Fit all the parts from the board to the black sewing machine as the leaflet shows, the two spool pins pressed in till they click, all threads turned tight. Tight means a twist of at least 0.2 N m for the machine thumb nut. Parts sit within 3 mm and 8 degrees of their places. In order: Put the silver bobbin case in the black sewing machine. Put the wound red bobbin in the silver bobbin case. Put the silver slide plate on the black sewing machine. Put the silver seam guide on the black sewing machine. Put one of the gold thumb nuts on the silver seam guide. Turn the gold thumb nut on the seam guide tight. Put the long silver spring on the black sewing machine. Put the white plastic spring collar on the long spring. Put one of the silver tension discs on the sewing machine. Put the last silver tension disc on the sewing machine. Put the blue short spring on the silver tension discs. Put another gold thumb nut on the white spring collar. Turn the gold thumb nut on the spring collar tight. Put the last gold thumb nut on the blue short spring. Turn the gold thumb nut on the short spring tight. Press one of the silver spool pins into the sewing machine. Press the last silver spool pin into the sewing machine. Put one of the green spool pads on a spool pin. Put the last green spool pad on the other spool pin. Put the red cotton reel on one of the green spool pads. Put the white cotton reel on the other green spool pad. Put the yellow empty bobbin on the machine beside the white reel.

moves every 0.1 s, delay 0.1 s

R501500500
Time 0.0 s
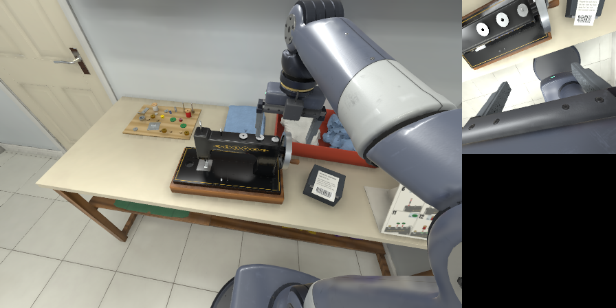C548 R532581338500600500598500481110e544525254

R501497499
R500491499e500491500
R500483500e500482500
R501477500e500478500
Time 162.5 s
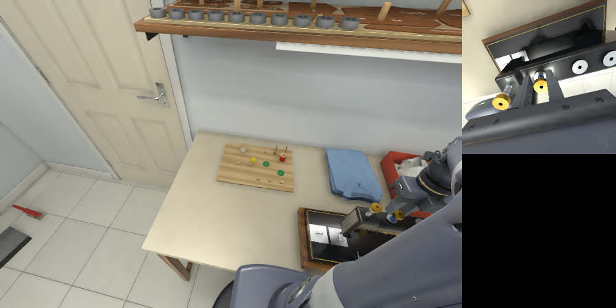C548 R614625310500600500599500484026e556526263

R498500482
R503500493
R506500510
R507500521
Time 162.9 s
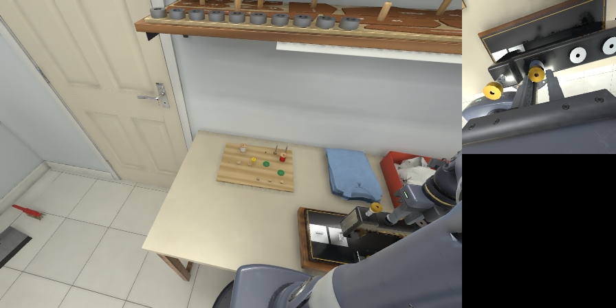C548 R614625307499600500599501484026e555526262

R503499518
R498499507
R494500490
R495500479
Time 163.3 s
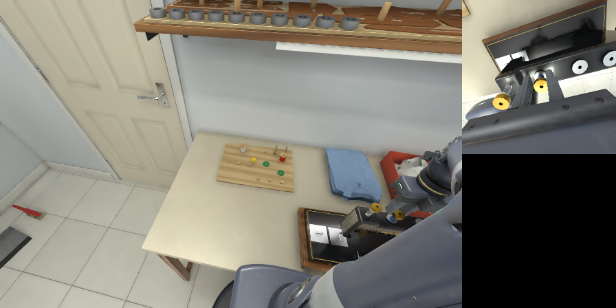C548 R613625309500600501599500484026e555526262

R498500482
R503499493
R506500510
R507500521
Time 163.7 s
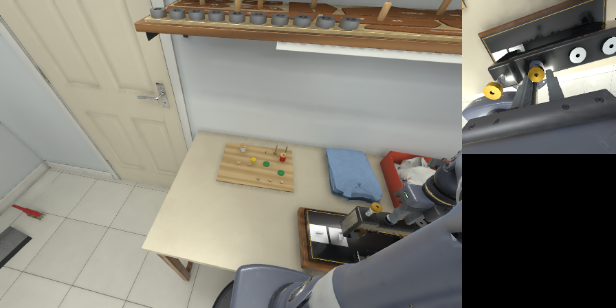C548 R614625307499600500599501484026e555526262

R503500518
R498499507
R495499490
R495500479
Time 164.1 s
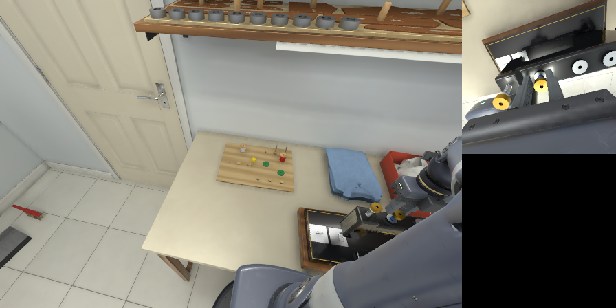C548 R614625310500600500599500484026e556526263

R498500482
R503500493
R506500510
R506500521
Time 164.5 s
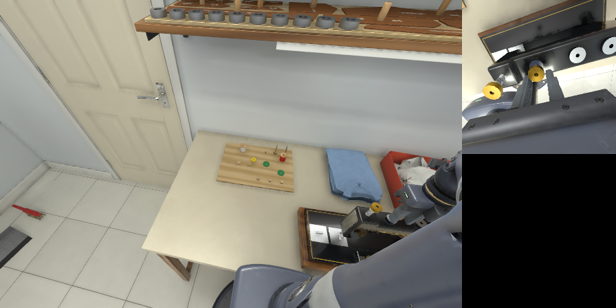C548 R614625305499600500599501484026e554526261

R503500518
R498500506
R494499491
R494499480
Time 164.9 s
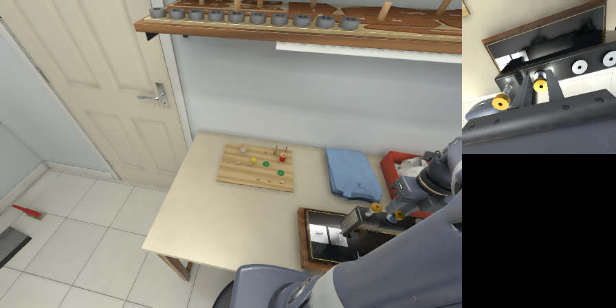C548 R614625310500600500599500484026e556526263

R498500482
R503500493
R506500509
R507500520
